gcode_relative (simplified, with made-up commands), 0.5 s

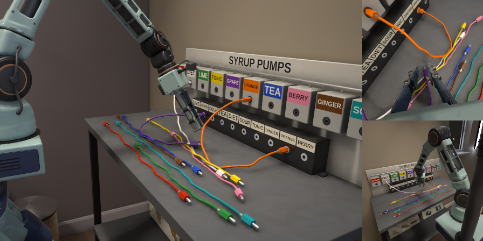R 558 -52 945, 36 -35 -86, -69 -72 0, 27. Base. Camera 47 -869 1221, 47 84 -27, 88 -48 2

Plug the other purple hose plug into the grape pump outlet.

G91 G1 X-7.4 Y7.1 Z-39.2 A-1.5 B-1.2 C-0.7 S21.1
